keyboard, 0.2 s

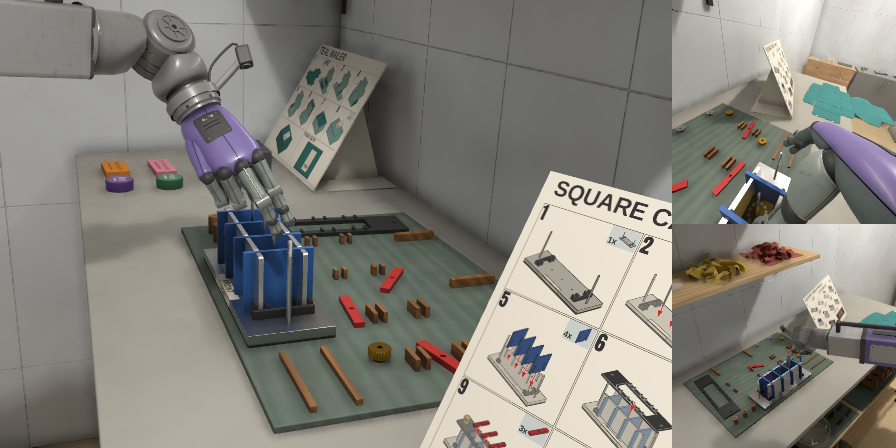R -73 268 859, 38 90 22, 40 5 -91, 93, tips 15 -7 122, 24 101 120, 6 101 123, -8 31 78, -18 32 70. Base. Camera 1229, 1 32 95, 100 -4 0

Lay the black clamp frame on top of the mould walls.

> a1 r11 x5 thumb 0 2 0 index 0 -1 0 middle 0 -1 0
